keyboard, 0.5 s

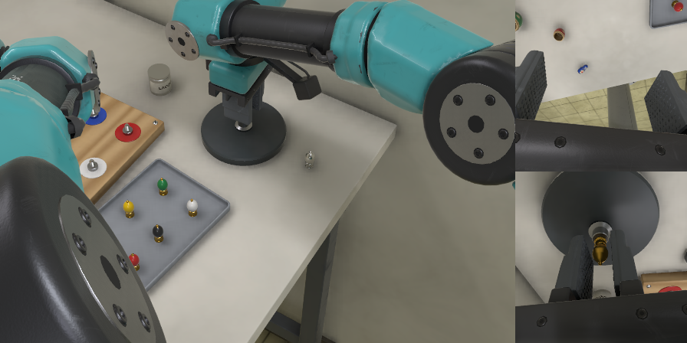R -10 783 773, -1 100 1, -45 0 -89, 20. L -233 642 457, 0 100 0, 87 0 50, 94. Camera 1621, 1 77 64, 100 -1 0

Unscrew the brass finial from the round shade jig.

R> e57
